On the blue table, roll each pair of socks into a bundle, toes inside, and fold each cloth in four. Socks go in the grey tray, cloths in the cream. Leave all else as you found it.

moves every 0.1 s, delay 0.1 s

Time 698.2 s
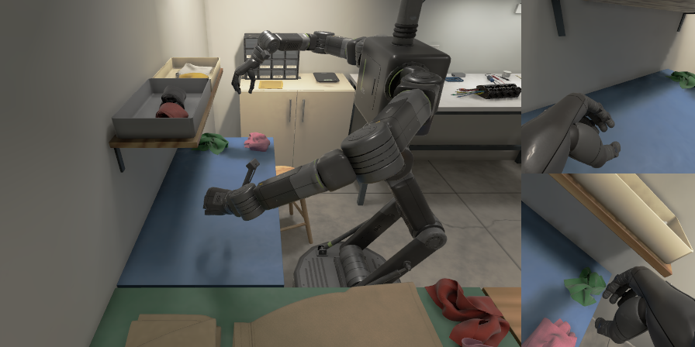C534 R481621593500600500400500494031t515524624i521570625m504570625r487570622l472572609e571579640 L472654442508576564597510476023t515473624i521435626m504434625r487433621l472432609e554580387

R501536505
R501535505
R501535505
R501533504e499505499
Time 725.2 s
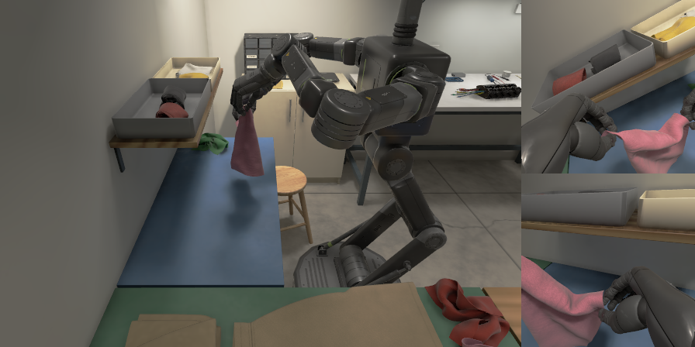C534 R484624523497576435400493497005t515537625i521557625m504558625r487557622l472558609e547579625 L487594484489598519599510505000t515458622i522446625m504446625r487450621l472448609e540568401

R501506500493498499500t500496500i500504500m500504500r500504500l500505500 L501484506494499500500
R501505500493498499500t500500499i500501500m500501500r500501500l500502500 L501485506494499500500
R500505505492499498500t500497500i500503500m500503500r500504500l500504500 L500489505495499500500
R500506512490499498500t500498500i500501500r500502500l500502500 L501493505496500500500
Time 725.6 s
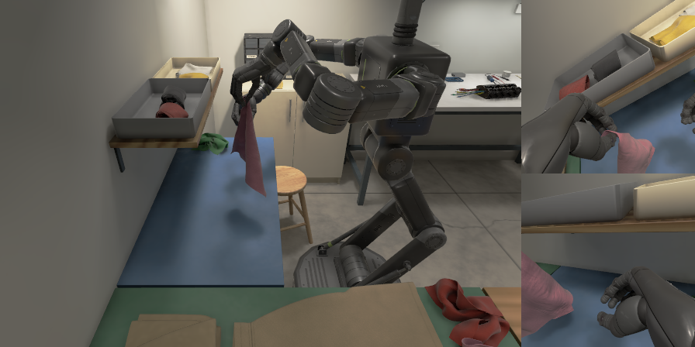C534 R484626523500569428400495494012t515533624i521561625m504561625r487561622l472563609e548582626 L487588486489599510599510505000t515458622i522446625m504446625r487450621l472448609e536562407

R500507516489499498500t500496500i500503500m500503500r500504500l500504500 L501496506496500500500
R500506517488500498500t500498500r500502500l500502500 L501496506497500500500
R500507517488500497500t500497500i500503500m500503500r500503500l500503500 L501496506497500500500
R500507517489500497500l500501500 L501496505497500500500
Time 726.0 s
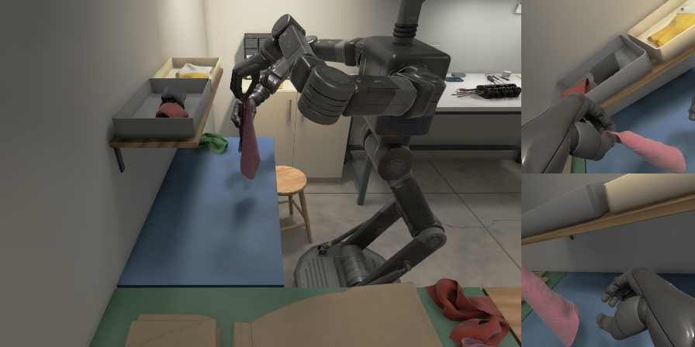C534 R484629530503556417400497494018t515530624i521564625m504564625r487564622l472567609e553584630 L487587488490599504599510505000t515458622i522446625m504446625r487450621l472448609e534559411

R499505516489500498500t500497500i500503500m500503500r500503500l500503500 L500497506497499500500
R500505515489500498500l500502500e499490500 L501497505497499500500
R500503509493500499500e499495500 L501497503498500500500
R502501503e499499500 Le500495502
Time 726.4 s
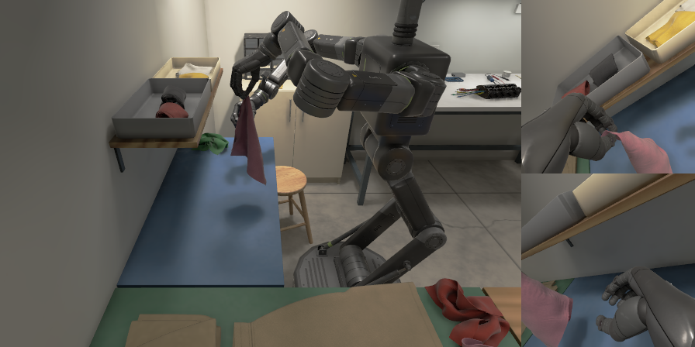C534 R483631537505541409400500495024t515527624i521567625m504567625r487567622l472569609e554579631 L487586491490599500599510505000t515458622i522446625m504446625r487450621l472448609e532557416

Re500500500
R501498498
hold
hold
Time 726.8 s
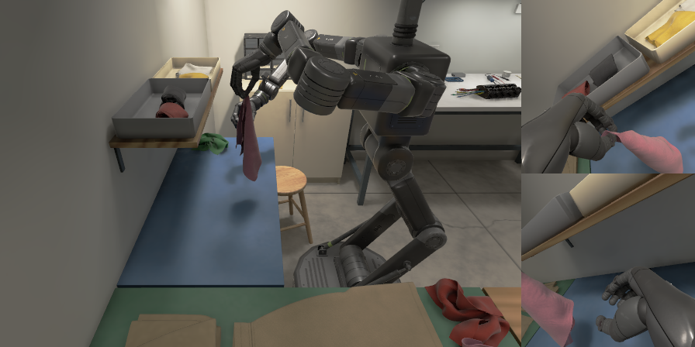C534 R484632537505541409400500495025t515527624i521567625m504567625r487568622l472569609e554578631 L487586491490599499599510505000t515458622i522446625m504446625r487450621l472448609e532556416

R501499498
L501499498
hold
R501498498 L501499498
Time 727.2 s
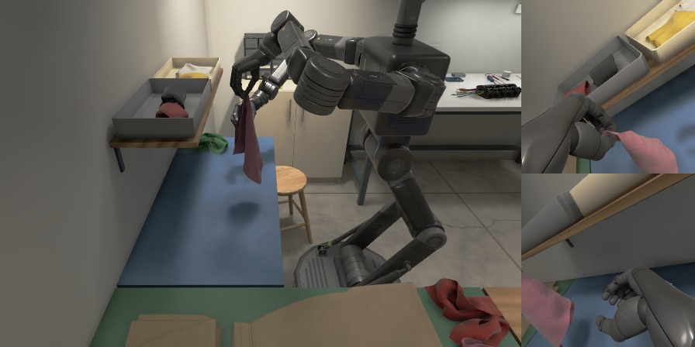C534 R483632537505541409400500495025t515527624i521567625m504567625r487568622l472569609e554579631 L487586491490599499599510505000t515458622i522446625m504446625r487450621l472448609e532556416

hold
hold
hold
hold
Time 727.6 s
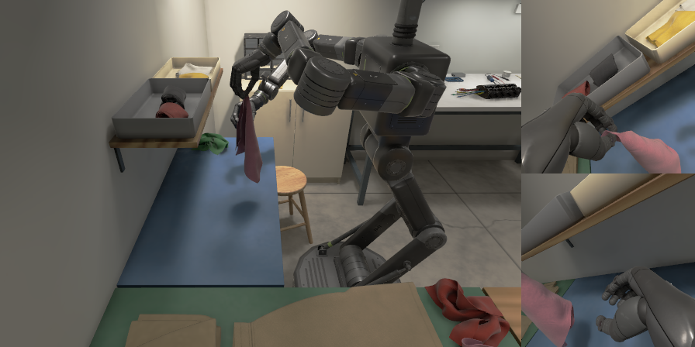C534 R483631536505541409400500495025t515527624i521567625m504567625r487568622l472569609e554579631 L486586491490599499599510505000t515458622i522446625m504446625r487450621l472448609e532556416

hold
hold
hold
hold
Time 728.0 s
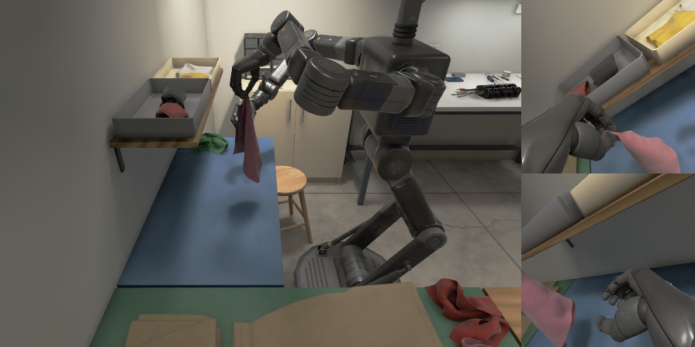C534 R483631536505541409400500494025t515527624i521567625m504567625r487568622l472569609e554579631 L486586491490599499599510505000t515458622i522446625m504446625r487450621l472448609e532556416

hold
hold
hold
hold
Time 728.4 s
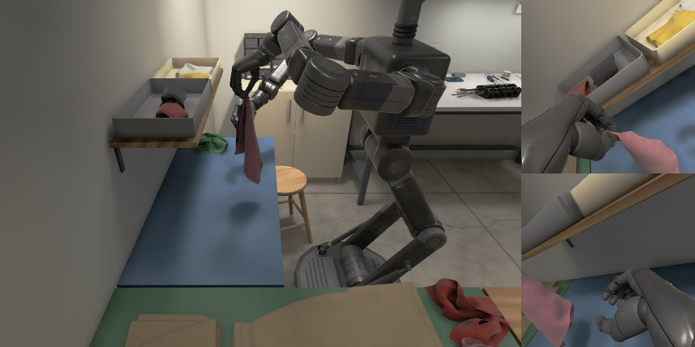C534 R483631536505541409400500494025t515527624i521567625m504567625r487568622l472569609e554579631 L486586491490599499599510505000t515458622i522446625m504446625r487450621l472448609e532556416

hold
hold
hold
hold
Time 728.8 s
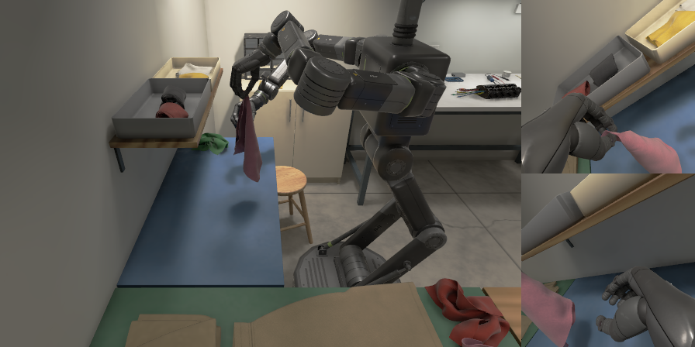C534 R483631536505541409400500494025t515527624i521567625m504567625r487568622l472569609e554579631 L486586491490599499599510505000t515458622i522446625m504446625r487450621l472448609e532556416

hold
hold
hold
hold
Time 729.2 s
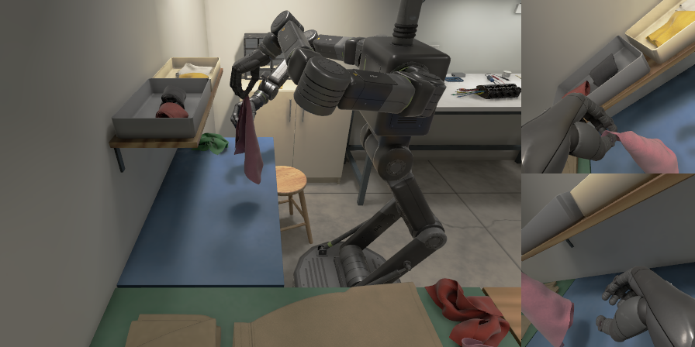C534 R483631536505541409400500495025t515527624i521567625m504567625r487568622l472569609e554579631 L486586491490599499599510505000t515458622i522446625m504446625r487450621l472448609e532556416

hold
hold
hold
hold
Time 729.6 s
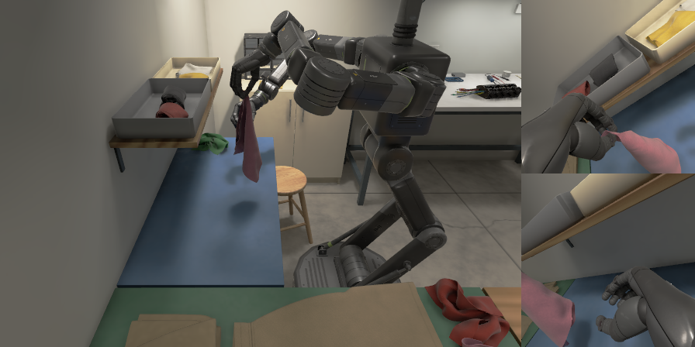C534 R483631536505541409400500495025t515527624i521567625m504567625r487568622l472569609e554579631 L486586491490599499599510505000t515458622i522446625m504446625r487450621l472448609e532556416

hold
hold
hold
hold
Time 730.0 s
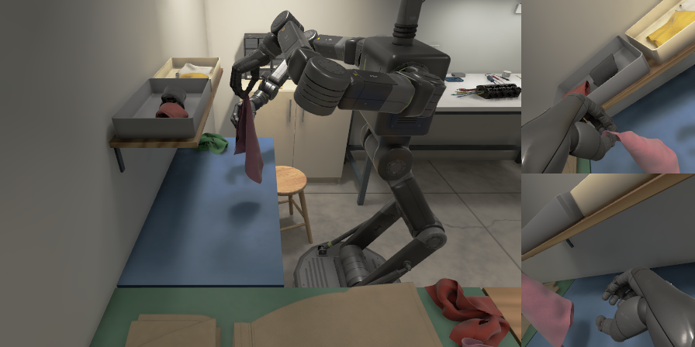C534 R483631536505541409400500495025t515527624i521567625m504567625r487568622l472569609e554579631 L486586491490599499599510505000t515458622i522446625m504446625r487450621l472448609e532556416

hold
hold
hold
hold
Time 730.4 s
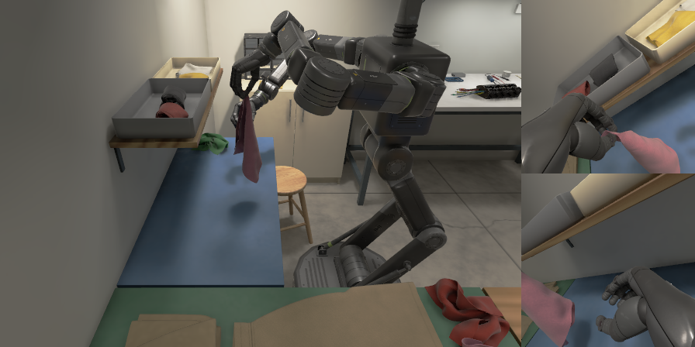C534 R483631536505541409400500495025t515527624i521567625m504567625r487568622l472569609e554579631 L486586491490599499599510505000t515458622i522446625m504446625r487450621l472448609e532556416

L501499500498507501500
L502499500495513502500
L502499500494515503500
L502499501495516503500
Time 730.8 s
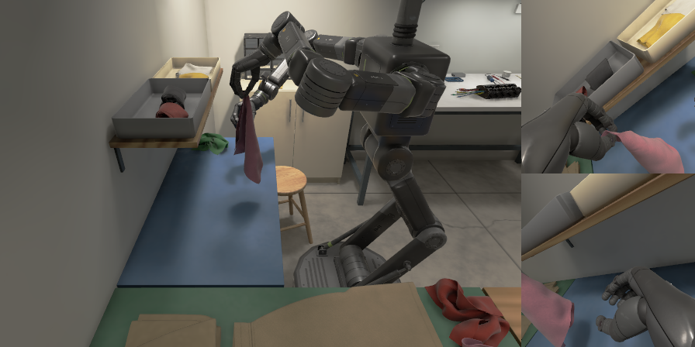C534 R483631536505541409400500494025t515527624i521567625m504567625r487568622l472569609e554579631 L486586491488599496599512493000t515458622i522446625m504446625r487450621l472448609e532557414

L502499501495516502500
L502499501495516502500
L502499501495516503500
L502499501495516503500
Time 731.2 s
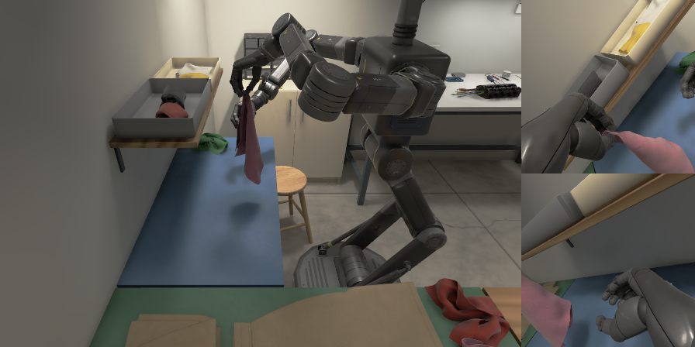C534 R483631536505541409400500495025t515527624i521567625m504567625r487568622l472569609e554579631 L487586492483598492594514468000t515458622i522446625m504446625r487450621l472448609e534558412

L501499501495515503500e504500493
L501499501495516503500
L502499500495516502500
L502500500495516502500
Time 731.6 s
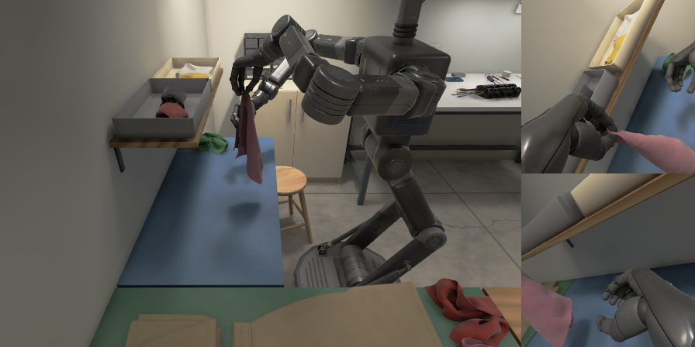C534 R483631536505541409400500494025t515527624i521567625m504567625r487568622l472569609e554579631 L486586492476596489583514445000t515457622i522446625m504446625r487450621l472448609e535558409

L502499501495515503500
L502499501495516503500
L502499501495516503500
L502499500495515503500
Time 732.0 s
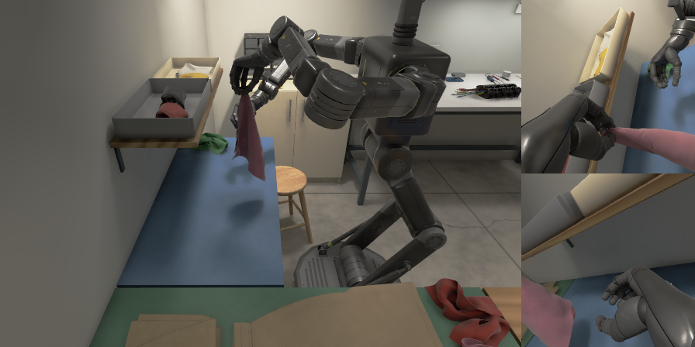C534 R483631536505541409400500494025t515527624i521567625m504567625r487568622l472569609e554579631 L486586493470594487567512426000t514457622i522446625m504446625r487450621l472448609e536560407

L502499500496516504500
L502499500498516505500
L502500500499516505500
L502500499499516506500e506505492
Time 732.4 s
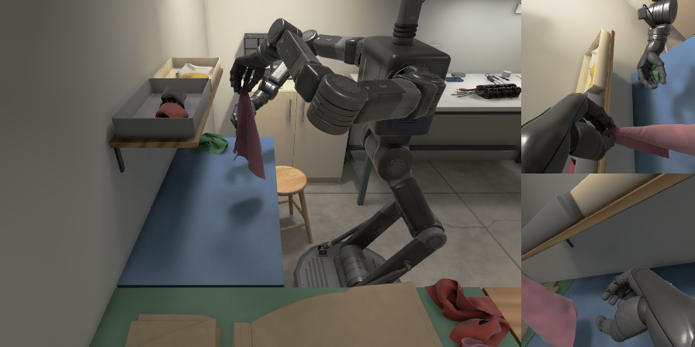C534 R483631536505541409400500494025t515527624i521567625m504567625r487568622l472569609e554579631 L486586493461592491547511412000t514457622i522446625m504446625r487450621l472448609e538562404

L502499499499516506500
L502499500499516506500
L502500500498515506500
L502500500498515506500
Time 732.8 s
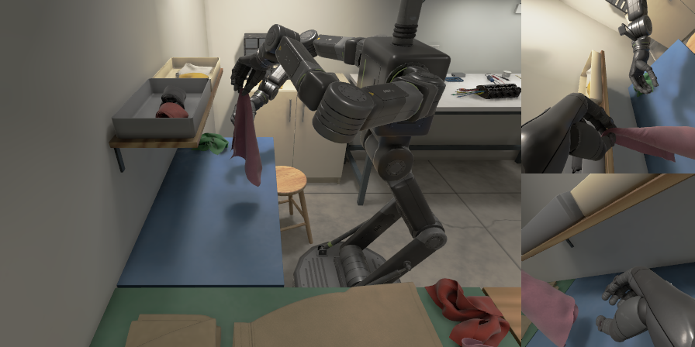C534 R484631536505541409400500495025t515527624i521567625m504567625r487568622l472569609e554579631 L487586494453588499526512404000t514457622i522446625m504446625r487450621l472448609e540565401

L502499500499516506500
L502499499499516506500
L501500499498516506500
L501500499498516506500
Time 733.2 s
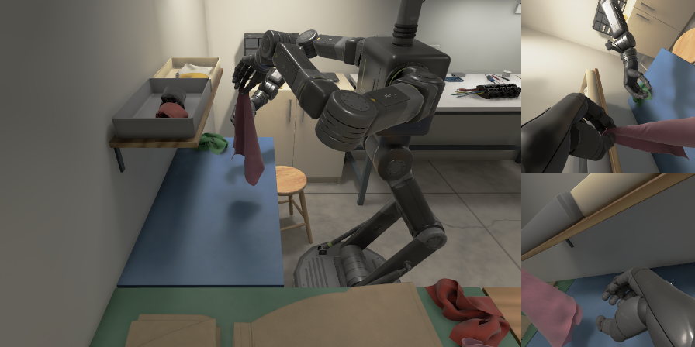C534 R483631536505541409400500495025t515527624i521567625m504567625r487568622l472569609e554579631 L487586494445583510499511401000t514457622i522446625m504446625r487450621l472448609e542568398

L501500500499516505500
L502499500499516506500
L502500500498516506500e499504501
L501499500498515506500
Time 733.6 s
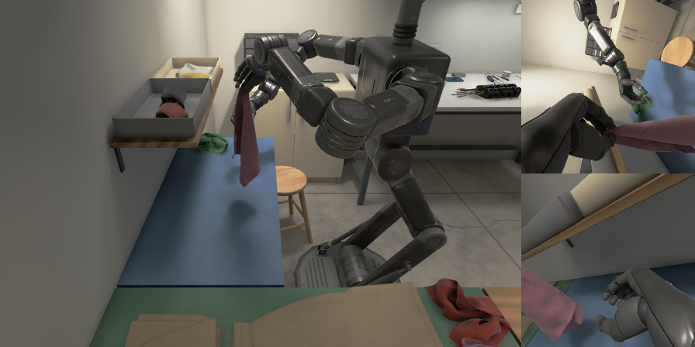C534 R483631536505541409400500495025t515527624i521567625m504567625r487568622l472569609e554579631 L487586495442578522475508404000t514457622i522446625m504446625r487450621l472448609e542572398

L501499500499510503500
hold
hold
hold
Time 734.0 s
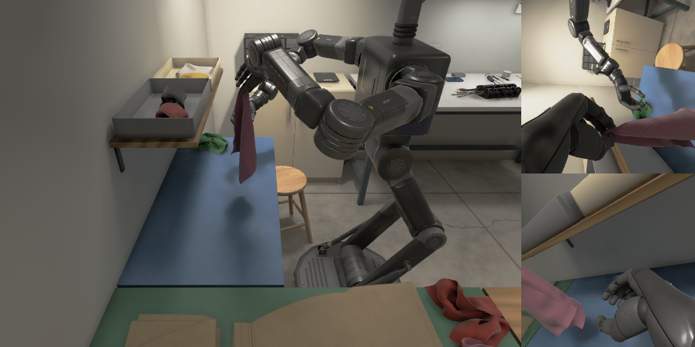C534 R483631536505541409400500495025t515527624i521567625m504567625r487568622l472569609e554579631 L487586495442577527463505407000t514457622i522446625m504446625r487450621l472448609e541573398

hold
L501499499
hold
hold
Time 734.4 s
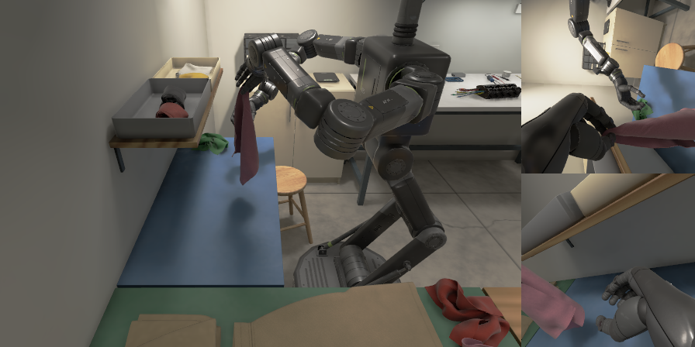C534 R483631536505541409400500494025t515527624i521567625m504567625r487568622l472569609e554579631 L487586495442577527463505407000t514457622i522446625m504446625r487450621l472448609e541573398

L501499499500500501500
hold
hold
hold
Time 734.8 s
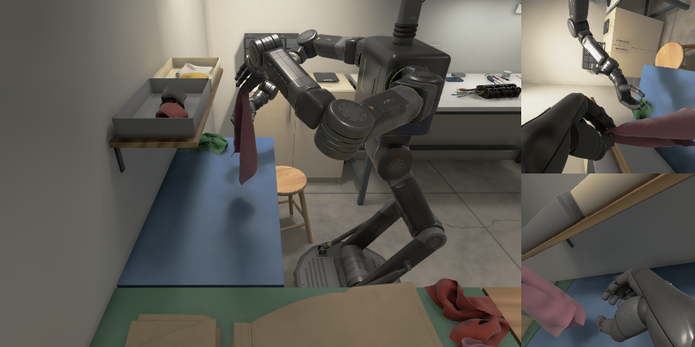C534 R483631536505541409400500495025t515527624i521567625m504567625r487568622l472569609e554579631 L486586495441576527463505407000t514457622i522446625m504446625r487450621l472448609e542573398

hold
hold
hold
hold
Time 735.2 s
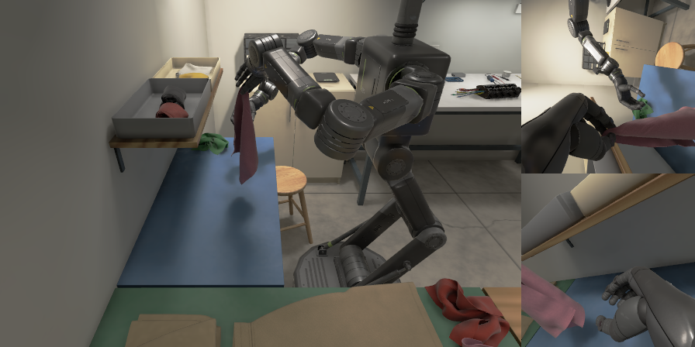C534 R483631536505541409400500495025t515527624i521567625m504567625r487568622l472569609e554579631 L486586495441576527463505407000t514457622i522446625m504446625r487450621l472448609e542573398

hold
hold
hold
hold
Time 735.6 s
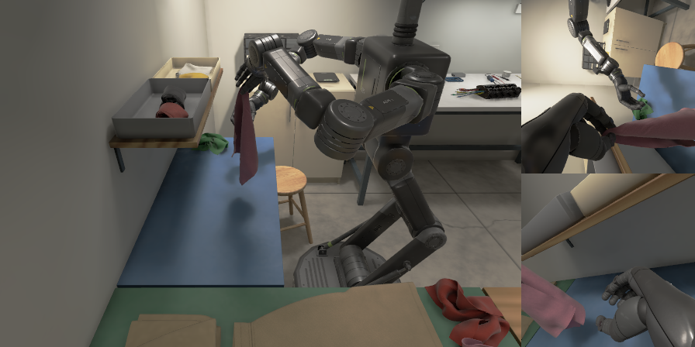C534 R483631536505541409400500495025t515527624i521567625m504567625r487568622l472569609e554579631 L486586495441576527463505407000t514457622i522446625m504446625r487450621l472448609e542573398

hold
hold
hold
hold
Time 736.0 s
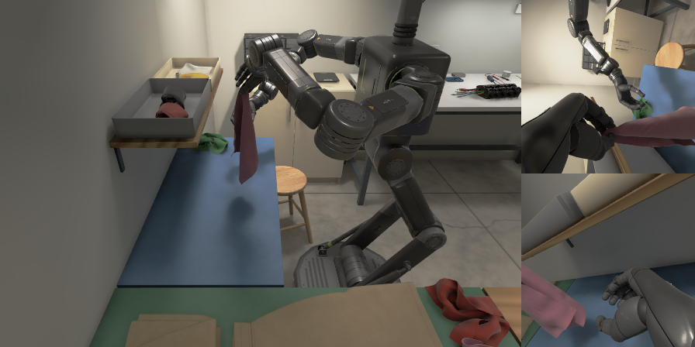C534 R483631536505541409400500495025t515527624i521567625m504567625r487568622l472569609e554579631 L486586495441576527463505407000t514457622i522446625m504446625r487450621l472448609e542573398

hold
hold
hold
hold
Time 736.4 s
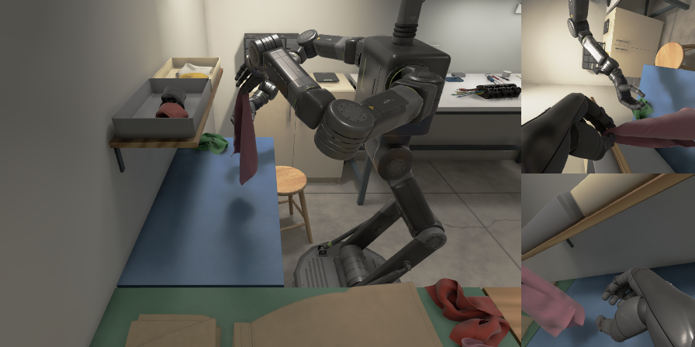C534 R483631536505541409400500495025t515527624i521567625m504567625r487568622l472569609e554579631 L486586495441576527463505407000t514457622i522446625m504446625r487450621l472448609e542573398

hold
hold
hold
hold
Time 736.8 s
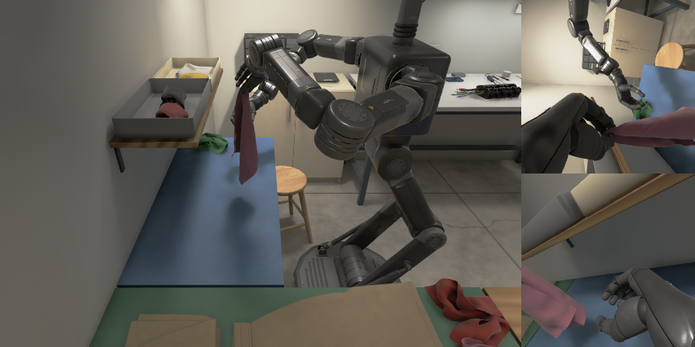C534 R483631536505541409400500494025t515527624i521567625m504567625r487568622l472569609e554579631 L486586495441576527463505407000t514457622i522446625m504446625r487450621l472448609e542573398

hold
hold
hold
hold
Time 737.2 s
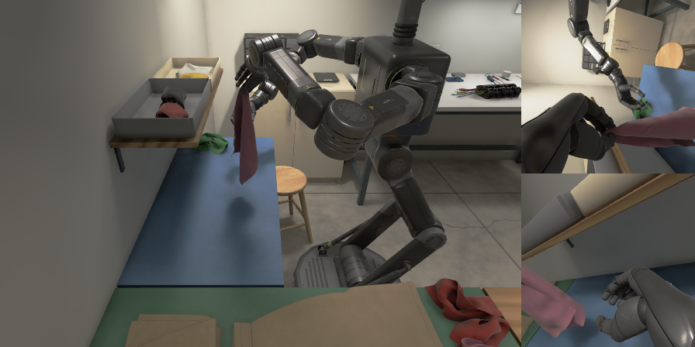C534 R483631536505541409400500495025t515527624i521567625m504567625r487568622l472569609e554579631 L486586495441576527463505407000t514457622i522446625m504446625r487450621l472448609e542573398

hold
hold
hold
hold
hold
